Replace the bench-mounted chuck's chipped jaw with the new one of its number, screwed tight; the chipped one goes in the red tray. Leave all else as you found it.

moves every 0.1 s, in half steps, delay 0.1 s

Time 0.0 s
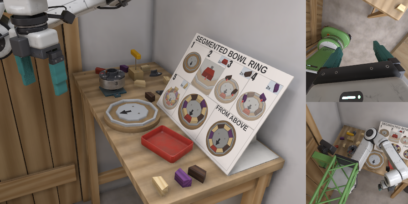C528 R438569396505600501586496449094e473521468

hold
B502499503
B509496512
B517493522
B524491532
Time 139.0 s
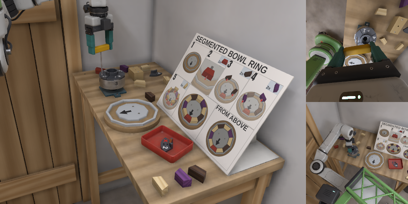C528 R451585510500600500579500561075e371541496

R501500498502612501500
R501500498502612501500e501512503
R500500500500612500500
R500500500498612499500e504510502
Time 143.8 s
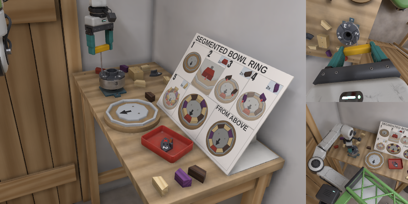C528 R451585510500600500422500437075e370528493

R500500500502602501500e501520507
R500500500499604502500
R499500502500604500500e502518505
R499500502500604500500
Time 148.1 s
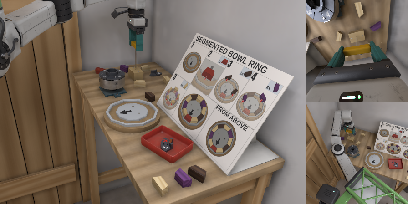C528 R482594549500600500462500592075e417544499

R500506500
hold
R501500498
hold
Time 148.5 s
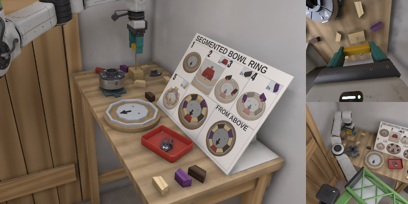C528 R482595549500600500462500592075e417544499

hold
R498510499
R498522499
R500530500
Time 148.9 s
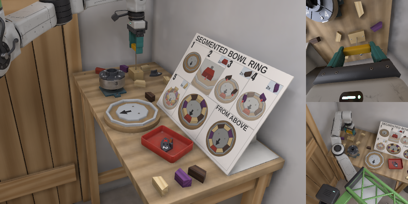C528 R482597549500600500462500592075e416546499

R501530498e499506502
R500520500e497504501
R500508500500500500519
hold
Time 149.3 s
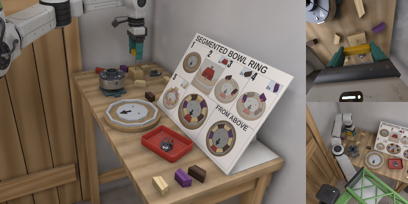C528 R482602549500600500462500592075e416547499

R500500500
hold
hold
hold
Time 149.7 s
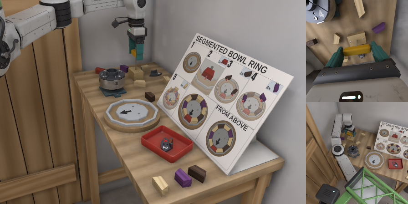C528 R482602549500600500462500592091e416547499

R500498500
R500486500
R501470498
R499446497503500499500
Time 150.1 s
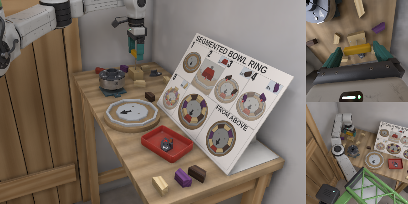C528 R482601549500600500462500592094e416547499

R498426495505500498500
R491420487512500493500
R484426477521500488500e418450501
R478432467531500481500
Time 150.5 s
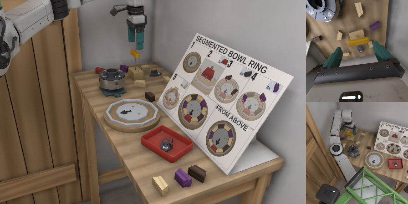C528 R481586547504600507462495592094e407537499

R479438461534500479500
R479444461532500480500
R482454467527500484500
R489466477519500489500
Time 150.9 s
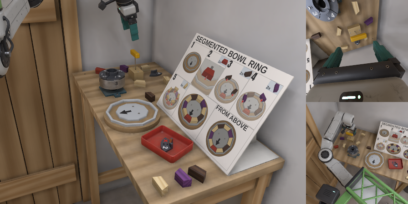C528 R476573539518594530460479589094e386529497

R493478486511500492500
R497488492506500496500
R497494496503500499500
hold
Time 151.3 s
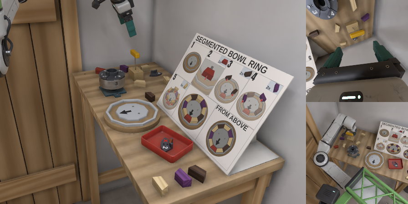C528 R475569537522590538459474587094e382528496

hold
hold
hold
hold
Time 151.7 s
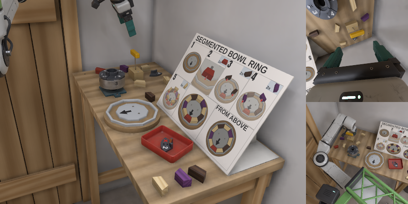C528 R475569537522590538458474587094e382528496

hold
hold
hold
hold
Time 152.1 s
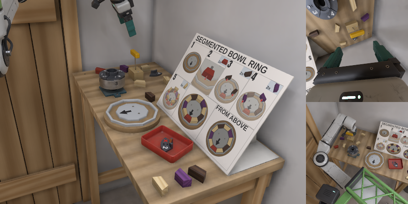C528 R475569537522590538458474587094e382528496

hold
hold
hold
hold
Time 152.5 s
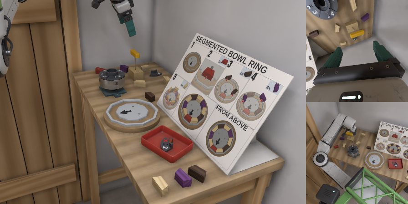C528 R475569537522590538458474587094e382528496

done
